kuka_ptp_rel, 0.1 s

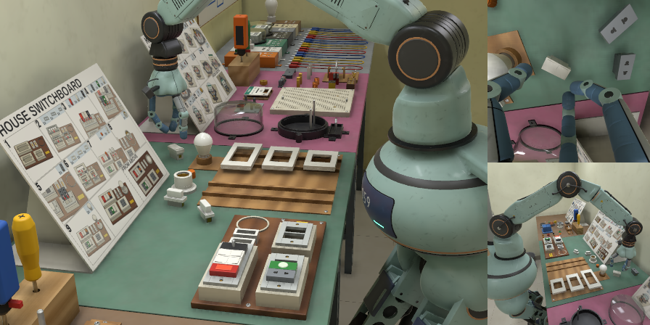R joints 45 51 72 7 52 16, 422 -442 70, 0 0 -100, 42 -91 0, 38, tips 0 -60 147, 9 5 146, -9 5 147. Torso joints 285. Base. Camera 548 1079 611, -18 -90 -39, -98 21 -3

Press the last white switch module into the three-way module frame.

PTP_REL {A1 0.00, A2 0.57, A3 -0.28, A4 0.04, A5 -0.28, A6 -0.05}
GRIP(37.4)
